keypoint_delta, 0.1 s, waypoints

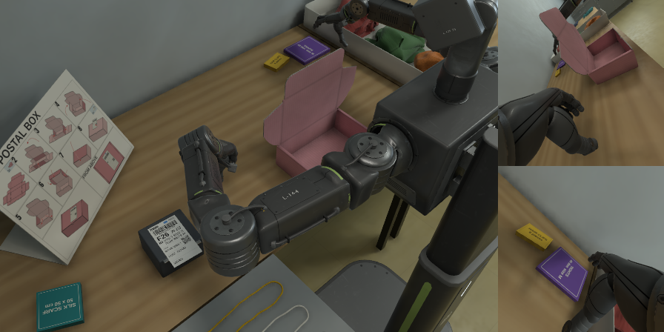R 290 983 1494, -2 100 2, -66 -3 75, 81, tips 12 -31 89, 18 110 90, 3 110 91, -11 111 88, -26 105 69. L -51 934 830, 1 100 0, -41 0 -91, 49, tips 13 -9 104, 17 -70 106, 4 -70 105, -10 -70 102, -23 -72 92. Base. Camera 1076, 1 74 67, 100 -1 0

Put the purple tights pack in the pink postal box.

R499501500502499501500499500t500500499m500500500r500500500l500500500 L501500500496499497502500504t500500500i500500500m500500500r500500500l499500500 B557507500
